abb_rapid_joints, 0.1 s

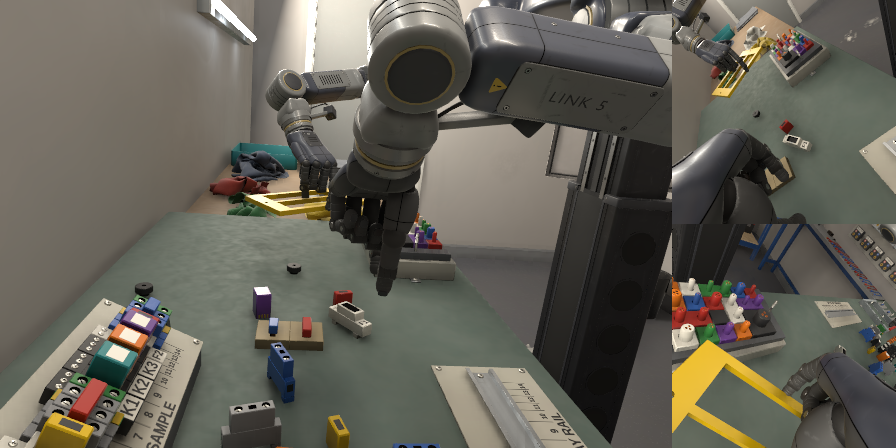R joints 40 77 -95 79 115 -82 -91, 431 -125 957, 0 0 -100, -58 81 0, 42, tips 15 7 124, 15 83 126, 6 45 63, -10 43 56, -22 42 51. L joints 83 73 -83 84 109 -94 -88, 383 370 1003, 0 0 -100, 0 100 0, 21, tips 15 -21 124, 15 -72 126, 6 -43 74, -10 -40 66, -21 -39 60. Torso joints 648. Base. Camera 470 817 1179, -8 -96 -28, -99 6 8
T_ROB_R: MoveAbsJ [40.4,76.5,-95.1,78.6,115.0,-81.6,-91.4], vmax, fine, tool0;
T_ROB_R: g_MoveTo 41.8;
T_ROB_R: Set_thumb [14.6,7.1,124.4];
T_ROB_R: Set_index [15.4,83.3,125.5];
T_ROB_R: Set_middle [6.2,44.6,62.5];
T_ROB_R: Set_ring [-10.1,42.7,55.9];
T_ROB_R: Set_little [-21.7,41.7,51.2];
T_ROB_L: MoveAbsJ [82.8,73.2,-82.8,83.9,109.5,-94.5,-87.7], vmax, fine, tool0;
T_ROB_L: g_MoveTo 21.5;
T_ROB_L: Set_thumb [15.2,-21.3,124.3];
T_ROB_L: Set_index [15.0,-72.3,125.7];
T_ROB_L: Set_middle [6.1,-43.3,74.2];
T_ROB_L: Set_ring [-9.7,-39.9,66.1];
T_ROB_L: Set_little [-20.9,-38.7,59.7];
Set_torso [648.0];
Set_base [0.0,0.0,0.0];

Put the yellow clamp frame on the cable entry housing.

T_ROB_R: MoveAbsJ [41.0,76.4,-96.4,84.5,114.0,-83.8,-94.1], vmax, fine, tool0;
T_ROB_R: g_MoveTo 27.0;
T_ROB_R: Set_thumb [16.5,35.2,120.6];
T_ROB_R: Set_index [17.1,57.5,121.0];
T_ROB_R: Set_middle [6.2,44.6,62.4];
T_ROB_R: Set_ring [-10.5,42.2,56.3];
T_ROB_R: Set_little [-21.0,40.8,51.9];
T_ROB_L: MoveAbsJ [82.9,73.1,-82.9,83.8,109.4,-94.4,-87.9], vmax, fine, tool0;
T_ROB_L: g_MoveTo 21.4;
T_ROB_L: Set_thumb [15.0,-21.3,124.3];
T_ROB_L: Set_index [14.9,-72.0,125.7];
T_ROB_L: Set_middle [5.7,-43.5,74.2];
T_ROB_L: Set_ring [-9.7,-40.0,65.8];
T_ROB_L: Set_little [-20.6,-38.6,59.8];
Set_torso [648.9];
Set_base [0.1,-0.1,0.0];
